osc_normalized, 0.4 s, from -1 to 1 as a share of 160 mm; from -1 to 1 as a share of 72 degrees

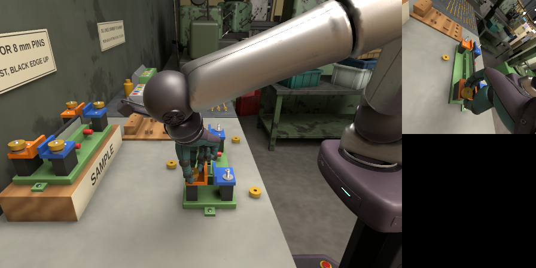R 508 75 91, 0 0 -100, -38 -92 0, 27, tips 9 26 123, 24 68 125, 6 67 124, -10 43 56, -22 42 51. Base. Camera 502 531 408, -3 -90 -44, -100 2 1

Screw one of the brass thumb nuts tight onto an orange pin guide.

[0.000, 0.000, 0.000, 0.000, 0.000, 0.000, 0.20, 0.022, -0.005, 0.007, 0.000, 0.003, 0.006, 0.001, 0.036, 0.005, 0.001, -0.012, 0.035, 0.000, -0.009, 0.023, 0.000, 0.000, 0.000]
